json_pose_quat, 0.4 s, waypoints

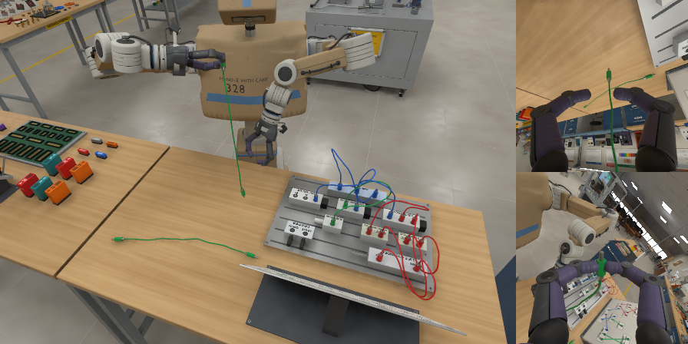R 394 -54 530, -25 95 -20, 71 32 62, 6, tips 0 -12 129, 0 11 129. L 375 4 174, 28 -36 -89, 79 61 0, 30, tips 0 24 130, 0 -23 131. Base. Camera 1184 48 871, -73 -3 -68, -1 100 -4
{"right": {"position": [0.394, -0.054, 0.530], "rotation": [0.341, -0.238, -0.736, -0.534], "gripper": 0.006, "thumb": [0.000, -0.012, 0.129], "index": [0.000, 0.011, 0.129]}, "left": {"position": [0.375, 0.004, 0.174], "rotation": [0.214, 0.428, 0.872, -0.104], "gripper": 0.030, "thumb": [0.000, 0.024, 0.130], "index": [0.000, -0.023, 0.131]}, "base": [0.000, 0.000, 0.000]}

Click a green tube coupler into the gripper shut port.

{"right": {"gripper": 0.000, "thumb": [0.000, 0.001, 0.120], "index": [0.000, -0.010, 0.115]}}
